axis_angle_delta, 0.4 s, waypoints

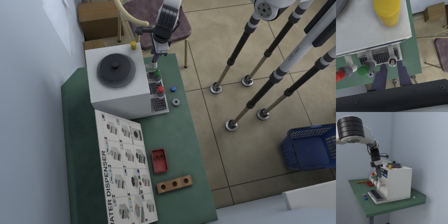R 702 -13 212, 20 -2 -98, -10 -100 0, 25. Base. Camera 868 558 1121, -15 -32 -94, -95 30 5

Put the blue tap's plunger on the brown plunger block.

position: -0.1 0.0 -2.9; rotation: 0.00 -0.99 0.12 0.1
base: 0.0 0.0 0.0
